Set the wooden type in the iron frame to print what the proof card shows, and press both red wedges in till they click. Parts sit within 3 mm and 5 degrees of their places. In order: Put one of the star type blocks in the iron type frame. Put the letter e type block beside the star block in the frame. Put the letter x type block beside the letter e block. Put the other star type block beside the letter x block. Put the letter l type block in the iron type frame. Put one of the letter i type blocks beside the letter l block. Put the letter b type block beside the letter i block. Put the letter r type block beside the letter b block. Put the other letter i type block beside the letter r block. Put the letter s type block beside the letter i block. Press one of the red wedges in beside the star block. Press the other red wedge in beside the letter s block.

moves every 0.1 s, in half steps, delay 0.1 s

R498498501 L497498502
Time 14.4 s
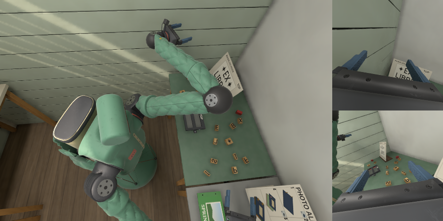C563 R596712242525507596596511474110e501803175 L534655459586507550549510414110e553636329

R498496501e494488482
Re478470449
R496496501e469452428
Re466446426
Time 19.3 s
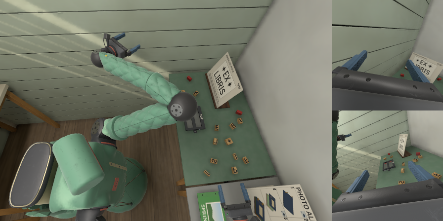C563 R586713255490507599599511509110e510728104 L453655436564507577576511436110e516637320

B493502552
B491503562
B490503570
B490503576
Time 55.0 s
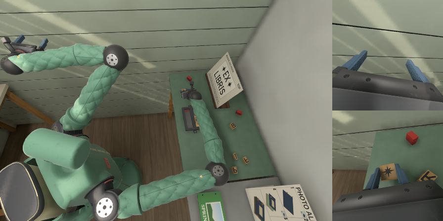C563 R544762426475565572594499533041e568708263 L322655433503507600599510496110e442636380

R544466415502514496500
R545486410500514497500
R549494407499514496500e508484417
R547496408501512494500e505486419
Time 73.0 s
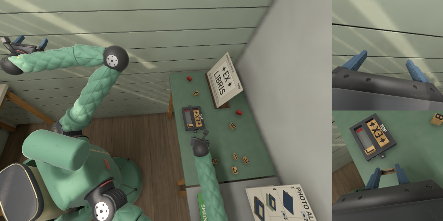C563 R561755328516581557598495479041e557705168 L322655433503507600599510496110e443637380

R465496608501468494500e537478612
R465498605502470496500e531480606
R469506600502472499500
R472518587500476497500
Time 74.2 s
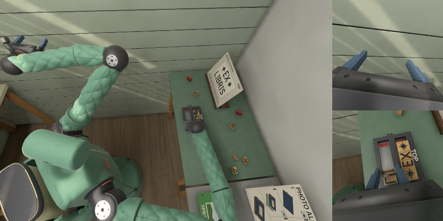C563 R552762361500580560599491511041e569702204 L322655433503507600599510496110e443637380

R499502498
R499514496e502506506
R499520496e502506506
R498514497
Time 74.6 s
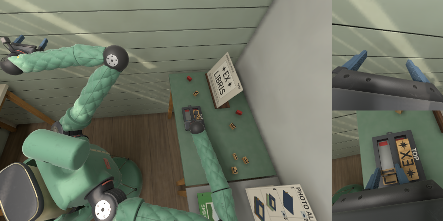C563 R552764360500580560599491511041e569702203 L322655432503507600599510496110e443637380

R494506499
R494502499
R494502499500500503500
R497502500500500507500
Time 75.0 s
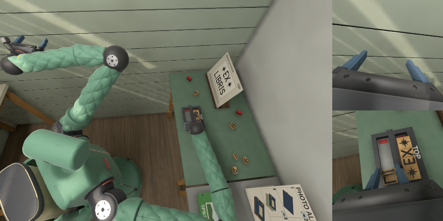C563 R552766360500580560599491511041e569702203 L322655433503507600599510496110e443637380

R500506500501500512500
R500510500499500513500
R500510497
hold
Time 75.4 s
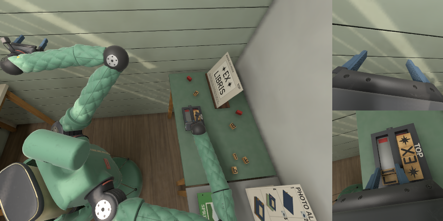C563 R553768360494580559599499511041e569705203 L322655432503507600599510496110e443637380

R498500497
hold
R497498500498500501500
hold
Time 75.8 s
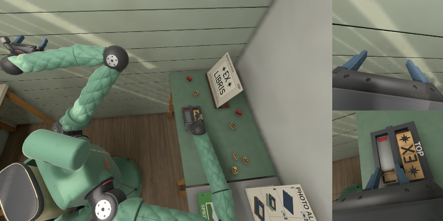C563 R553769359494580559599499511041e569705202 L322655433503507600599510496110e443637380

hold
hold
R497498500502500499515
hold
hold
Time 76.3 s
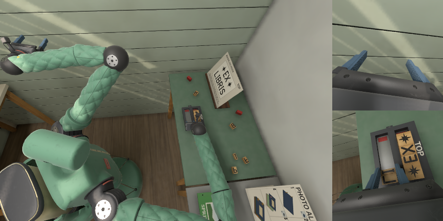C563 R553769359493580559599500511047e569705202 L322655433503507600599510496110e443637380

hold
R498478501
R501446502499498498500
R513430501497488500500
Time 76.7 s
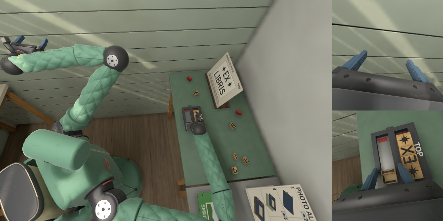C563 R553767359493580559599500511056e569705202 L322655433503507600599510496110e443637380

R532436499496474501500e500490507
R546460498494464499500e505506516
R553480501496460498500e508518524
R550496500495460496500
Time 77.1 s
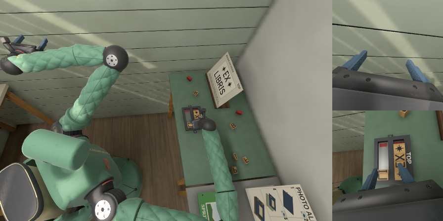C563 R560756359483582554595500530056e569703202 L322655433503507600599510496110e443637380

R552498499495460496500
R549496499495460496500
R550498498495460496500
R550496500495460496500
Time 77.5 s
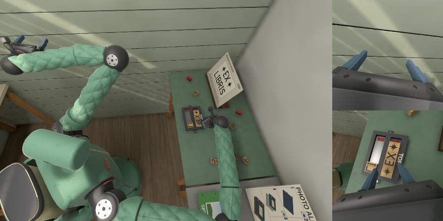C563 R572756359470584544582500557056e570707208 L322655433503507600599510496110e443637380

R552498499495460496500
R550496498496462495500
R552498497495460494500e505502564
R552496497495460494500
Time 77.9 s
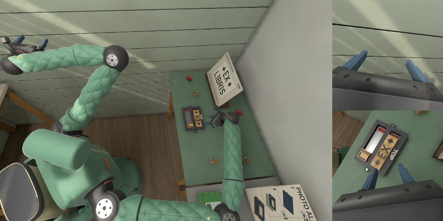C563 R583756358461586532563500578056e572710217 L322655433503507600599510496110e442637380

R552496499497460492500
R550498498498460494500
R550498498498462494500
R550496498497462492500
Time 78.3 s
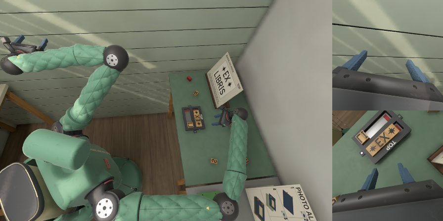C563 R594756357457588518538499593056e572709228 L322655433503507600599510496110e442637380

R550496498497460492500
R552496497497460492500
R553498498500460493500
R552498497500460493500e490498574
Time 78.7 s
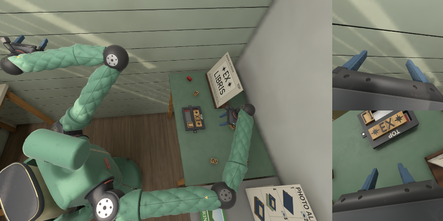C563 R606756357458590504510500600056e572709240 L322655433503507600599510496110e442637380

R554498495500460493500
R555496497500460493500
R555498497500460493500
R555498497501460492500
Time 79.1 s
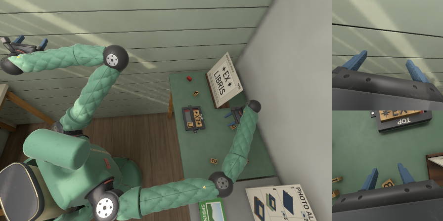C563 R618756356461592493481499598056e570708251 L322655433503507600599510496110e442637380

R554498495501460492500
R552502497501462492500
R552510497501462492500
R540522498502470493500
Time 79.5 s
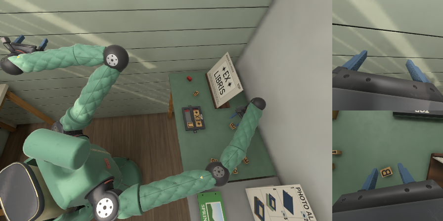C563 R630757355469594485454499589056e568708263 L322655433503507600599510496110e442636380

R523536498501482494500
R508534497500492497500
R499518498
hold
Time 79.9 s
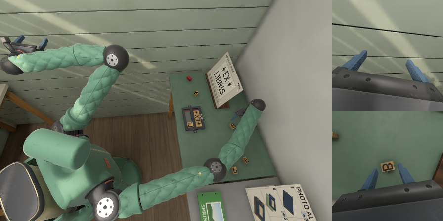C563 R635764355472594482444499583056e566711268 L322655433503507600599510496110e442636380

hold
hold
R495514496
R492532493
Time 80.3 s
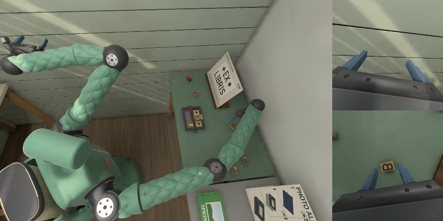C563 R634764355473595482444500583056e567711268 L322655433503507600599510496110e442636380

R494538492
R498528497
R497512500
hold
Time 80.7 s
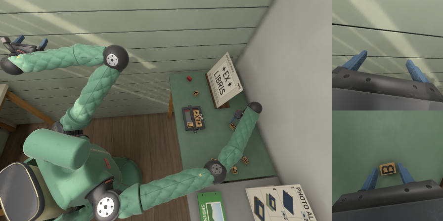C563 R634772354473594482444500583056e567715266 L322655433503507600599510496110e442636380

hold
R496496498
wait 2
R496498498
hold
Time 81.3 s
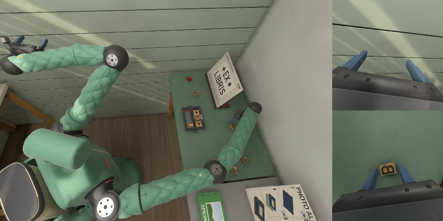C563 R634772354473594482444500583056e567715266 L322655433503507600599510496110e442636380

hold
hold
R494496499499500498460
R494496499499500498460
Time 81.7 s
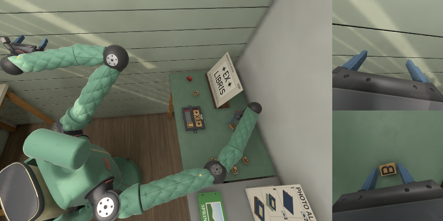C563 R634772354473595482444500583056e568715266 L322655433503507600599510496110e442636380

R496496498500500500460
R497496500500500500460
R497496500
hold
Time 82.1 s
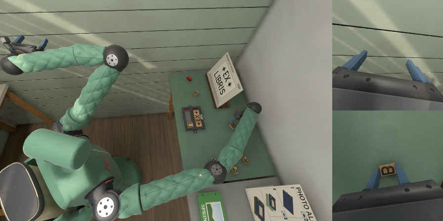C563 R634772354473595482444500583041e568715266 L322655433503507600599510496110e442636380

R496478498
R492446499502502499500
R478424501502512499500e495470506
R461422504501526502500
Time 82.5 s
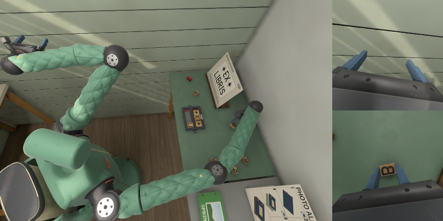C563 R633765354473595482445500584041e568713265 L323655433503507600599510496110e442636380

R446442505501534502500
R442466505501540502500
R440488507501540502500
R440496507501540502500
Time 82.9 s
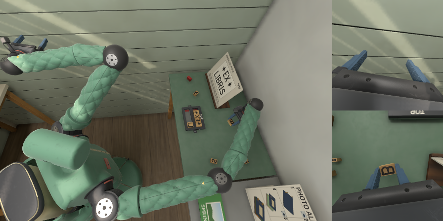C563 R623756355470595490467499595041e569707256 L322655432503507600599510496110e442636380

R439498508504540502500
R439496508504540502500
R440496507503542500500e505502466
R440496507501542502500
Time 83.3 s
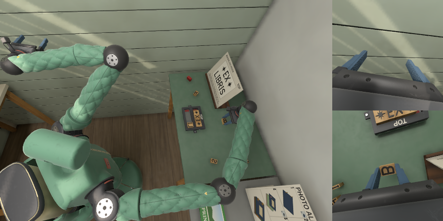C563 R611756357468595501495498600041e571707244 L322655432503507600599510496110e442636380

R439496508503540500500
R442498508503540500500
R443498507503540500500
R442498508501540502500
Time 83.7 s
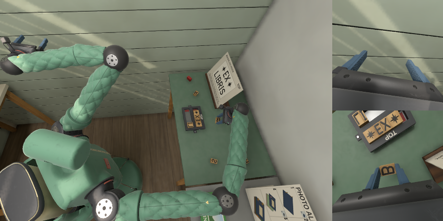C563 R599756359470595512525496597041e572706234 L322655433503507600599510496110e442637380

R440496507502540499500
R440496507502540499500e499490478
R443494507503540500500
R443494507503540500500
